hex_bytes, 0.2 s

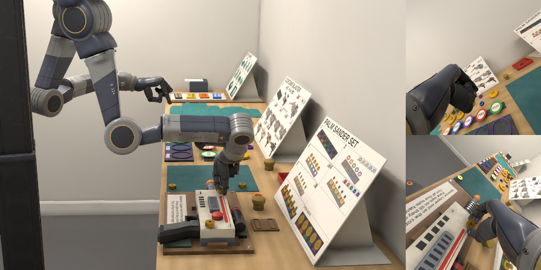R 63 552 1390, 0 100 0, -22 0 98, 15, tips 14 32 124, 24 63 125, 6 60 123, -9 40 60, -21 40 54. L -121 395 1848, 64 76 3, -76 64 -3, 0, tips 21 -44 80, 17 -48 125, 6 -44 74, -10 -40 66, -22 -39 59. Base. Camera 614, 0 27 96, 100 -1 0

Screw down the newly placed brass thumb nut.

8067F98018057FFDC0FF78008008008008008008008008007FA8067ED7FD80B7F38068027FA800800800FFF800800800800800800800800800800800800800800800800800800
